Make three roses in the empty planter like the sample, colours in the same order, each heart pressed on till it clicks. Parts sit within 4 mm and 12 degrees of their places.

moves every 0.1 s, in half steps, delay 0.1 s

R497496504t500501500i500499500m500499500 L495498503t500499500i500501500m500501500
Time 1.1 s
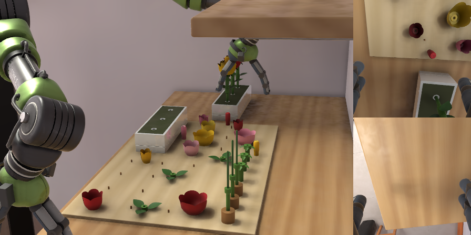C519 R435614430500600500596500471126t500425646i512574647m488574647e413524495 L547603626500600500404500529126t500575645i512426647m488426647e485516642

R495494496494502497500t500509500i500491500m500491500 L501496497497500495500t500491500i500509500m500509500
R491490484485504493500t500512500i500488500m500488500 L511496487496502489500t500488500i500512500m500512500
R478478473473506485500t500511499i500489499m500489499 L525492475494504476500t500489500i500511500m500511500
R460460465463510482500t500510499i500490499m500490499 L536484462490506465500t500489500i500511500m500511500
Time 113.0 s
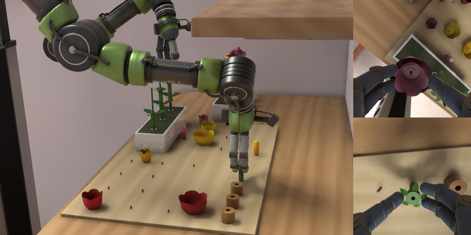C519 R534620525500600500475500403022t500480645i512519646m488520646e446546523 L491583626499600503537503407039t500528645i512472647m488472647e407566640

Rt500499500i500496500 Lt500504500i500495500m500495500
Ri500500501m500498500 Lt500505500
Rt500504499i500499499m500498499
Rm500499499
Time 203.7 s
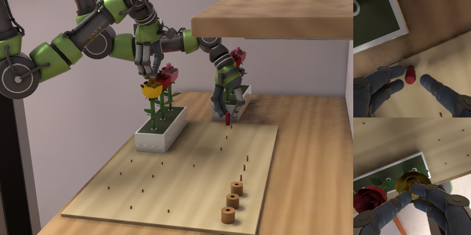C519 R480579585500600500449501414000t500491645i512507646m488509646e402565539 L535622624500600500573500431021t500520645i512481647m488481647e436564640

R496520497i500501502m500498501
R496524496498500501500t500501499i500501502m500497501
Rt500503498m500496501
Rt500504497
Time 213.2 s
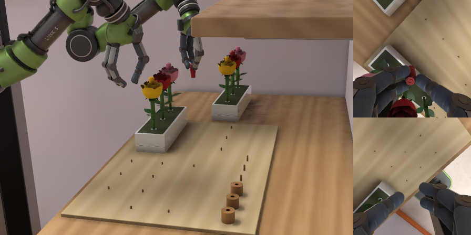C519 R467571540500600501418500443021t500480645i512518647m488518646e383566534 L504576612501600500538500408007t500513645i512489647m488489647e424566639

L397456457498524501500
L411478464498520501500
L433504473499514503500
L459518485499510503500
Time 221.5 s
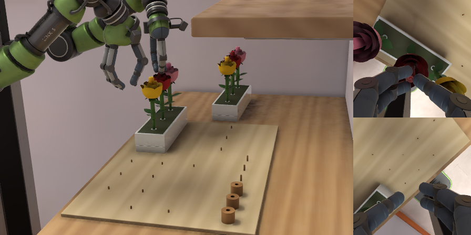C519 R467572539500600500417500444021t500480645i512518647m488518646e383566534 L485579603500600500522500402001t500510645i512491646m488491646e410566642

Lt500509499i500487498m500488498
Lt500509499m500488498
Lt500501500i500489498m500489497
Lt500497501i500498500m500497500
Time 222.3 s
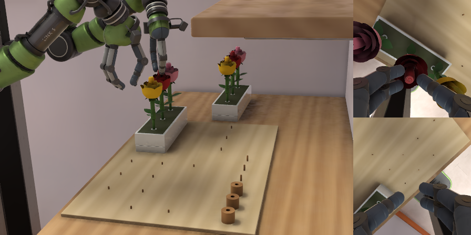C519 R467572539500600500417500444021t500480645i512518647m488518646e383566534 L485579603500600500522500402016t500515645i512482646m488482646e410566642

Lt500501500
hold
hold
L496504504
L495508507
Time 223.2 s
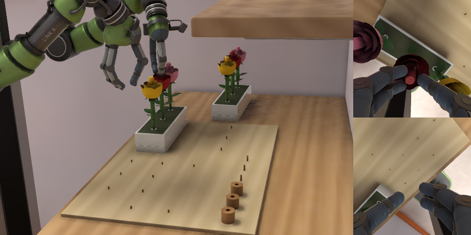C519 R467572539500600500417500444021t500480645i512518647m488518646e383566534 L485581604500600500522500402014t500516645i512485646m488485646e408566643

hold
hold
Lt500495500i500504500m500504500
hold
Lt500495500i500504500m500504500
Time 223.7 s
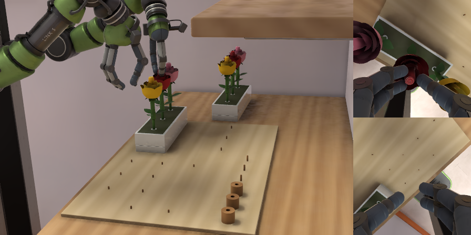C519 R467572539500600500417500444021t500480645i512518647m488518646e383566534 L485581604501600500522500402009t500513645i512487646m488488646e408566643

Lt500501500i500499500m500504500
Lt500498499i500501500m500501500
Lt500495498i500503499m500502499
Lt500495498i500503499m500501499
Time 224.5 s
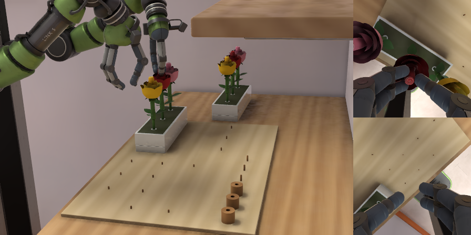C519 R467572539500600500417500444021t500480645i512518647m488518646e383566534 L485580604500600500522500402007t500512645i512488647m488488647e408566643

hold
hold
hold
L498504501500492500500m500503499
L498508501500484500500
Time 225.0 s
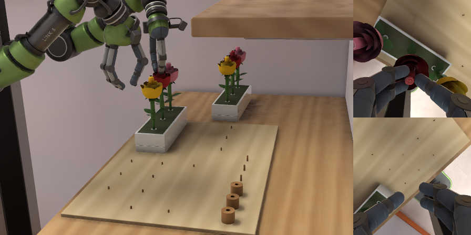C519 R467572539500600500417500444021t500480645i512518647m488518646e383566534 L485579604500600500522500402007t500512645i512488647m488488647e409566643

L498510501500484500500i500503499
hold
hold
hold
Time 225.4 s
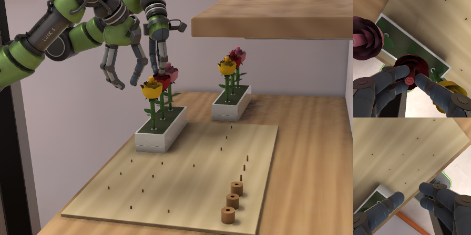C519 R467572539500600500417500444021t500480645i512518647m488518646e383566534 L485581604500600500529500404007t500512645i512488647m488488646e407566643

Lt500502500i500498500m500498500
hold
L498498501
Lt500502500i500498500m500498500
Li500499500m500499500
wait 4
L498482501t500504500i500496500m500496500
L503464505
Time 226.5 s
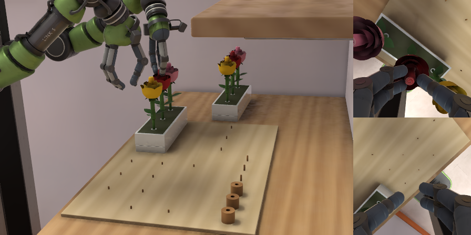C519 R467572539500600500417500444021t500480645i512518647m488518646e383566534 L485580604500600500530500405013t500515645i512485647m488486646e407566643

L527454523500492500500i500497500
L556458541498484501500
L581466560498474501500t500501500m500499500
L595472571500470500500
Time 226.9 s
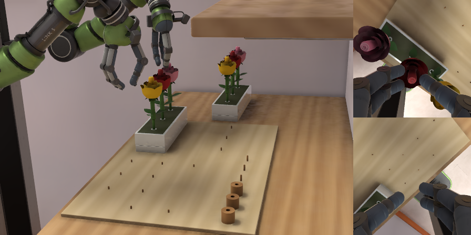C519 R467572539500600500417500444021t500480645i512518647m488518646e383566534 L489574607500600500533500406020t500519645i512482647m488482647e413566641

L601476578502466499500
L601478578502464499500
L597480575500466500500
L590480569500470500500
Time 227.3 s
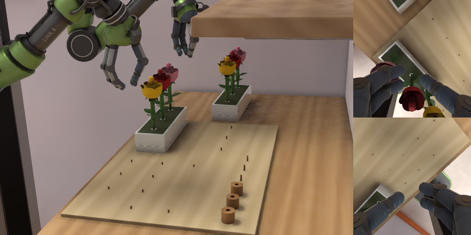C519 R467572539500600500417500444021t500480645i512518647m488518646e382566534 L506570619500600499551500414021t500520645i512481647m488482647e428566639

L575484557502478499500
L554488542502484499500
L532492524
hold
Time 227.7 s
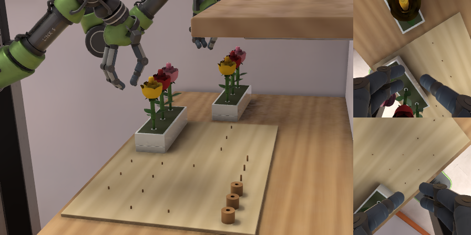C519 R467572539500600500417500444021t500480645i512518647m488518646e382566534 L521567630499600499564500423021t500520645i512481647m488482647e441563641

hold
hold
hold
hold
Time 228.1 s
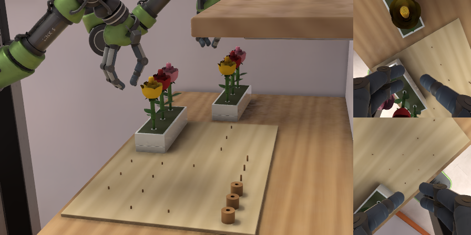C519 R467572539500600500417500444021t500480645i512518647m488518646e382566534 L522567631500600500564500423021t500520645i512481647m488482647e442563641

hold
hold
hold
hold
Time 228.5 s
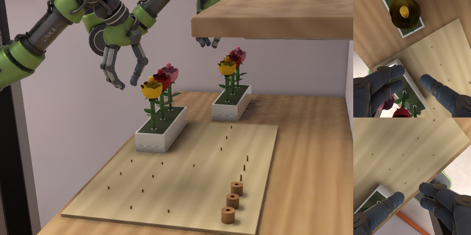C519 R467572539500600500417500444021t500480645i512518647m488518646e382566534 L522567631500600500564500423021t500520645i512481647m488482647e442563641

hold
hold
hold
hold
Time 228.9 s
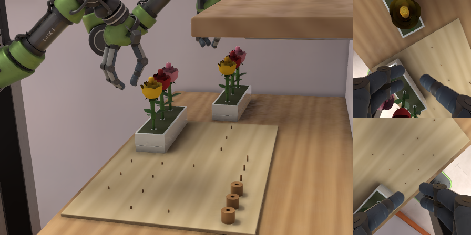C519 R467572539500600500417500444021t500480645i512518647m488518646e382566534 L522567631500600500564500423021t500520645i512481647m488482647e442563641

done
